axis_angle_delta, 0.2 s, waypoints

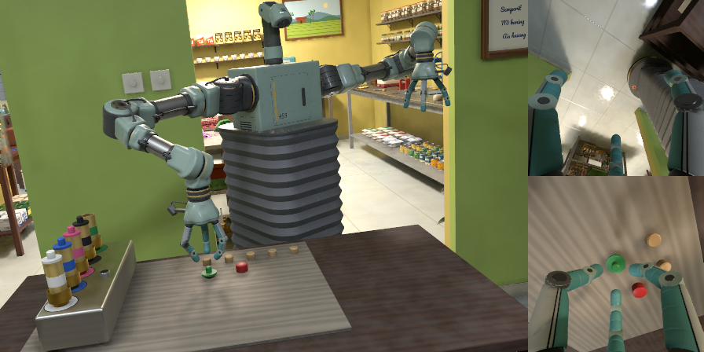R 318 -492 76, -1 0 -100, 0 100 0, 44, tips 0 -30 146, 26 15 146, -26 15 146. L 305 439 337, 0 0 -100, 53 -85 0, 142, tips 0 82 147, 71 -41 147, -71 -41 147. Base. Camera 1424 -1038 561, -80 55 -23, 58 81 -10

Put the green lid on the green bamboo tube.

right position: 0.0 0.1 -0.5; rotation: 0.08 -0.61 0.79 0.6; thumb: 0.0 0.0 0.0; index: 0.0 0.0 0.0; middle: 0.0 0.0 0.0
left position: -0.1 0.0 0.0; rotation: -0.99 0.12 0.07 0.3
base: 0.0 -0.1 0.0
